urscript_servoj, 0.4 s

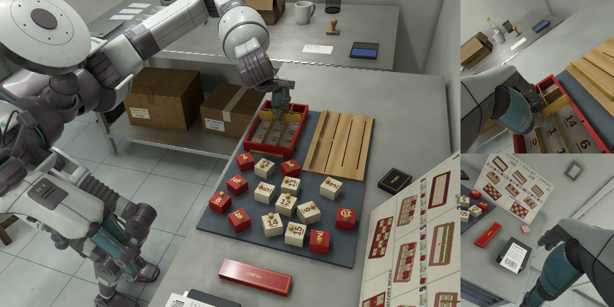R joints 140 81 -63 120 -91 95 -142, 590 -416 284, -1 0 -100, 100 0 -1, 119, tips 21 -14 152, 30 130 154, 6 130 155. L joints 154 51 -115 115 82 -112 145, 681 326 67, 2 2 -100, -4 -100 -2, 0, tips 21 -49 153, 34 -67 154, 9 -66 154. Torso joints 268. Base. Camera 957 -644 765, -33 69 -65, 93 36 -9
servoj([2.4400, 1.4098, -1.0980, 2.0864, -1.5920, 1.6632, -2.4804]) # right
rq_move(0) # right
set_thumb([0.021, -0.014, 0.152]) # right
set_index([0.030, 0.130, 0.154]) # right
set_middle([0.006, 0.130, 0.155]) # right
servoj([2.6929, 0.8910, -2.0114, 2.0126, 1.4307, -1.9501, 2.5295]) # left
rq_move(255) # left
set_thumb([0.021, -0.049, 0.153]) # left
set_index([0.034, -0.067, 0.154]) # left
set_middle([0.009, -0.066, 0.154]) # left
set_torso([0.268])
set_base([0.000, 0.000, 0.0000])

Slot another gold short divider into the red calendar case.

servoj([2.4397, 1.4090, -1.0983, 2.0856, -1.5925, 1.6631, -2.4805]) # right
servoj([2.6765, 0.8918, -2.0146, 2.0159, 1.4185, -1.9404, 2.5387]) # left
set_thumb([0.022, -0.062, 0.148]) # left
set_index([0.033, -0.062, 0.152]) # left
set_middle([0.009, -0.061, 0.152]) # left
set_base([0.000, 0.000, -0.0002])
